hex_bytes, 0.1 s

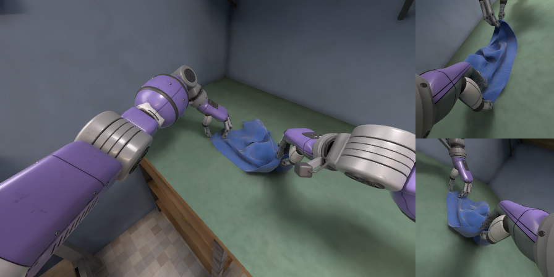R 202 336 290, -1 98 21, -5 -21 98, 0, tips 15 42 123, 21 55 125, 4 52 124, -12 49 122. L 32 395 459, 3 100 0, -100 3 7, 33, tips 15 -23 124, 21 -71 126, 4 -71 125, -12 -71 122. Base. Head 5 42. Camera 410, 0 67 74, 100 0 0

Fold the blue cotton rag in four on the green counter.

800800800800800800FFF8008008008008008008008008008008008008008008007DF8007FFA62800800800800800800800800800800800800800800800800800
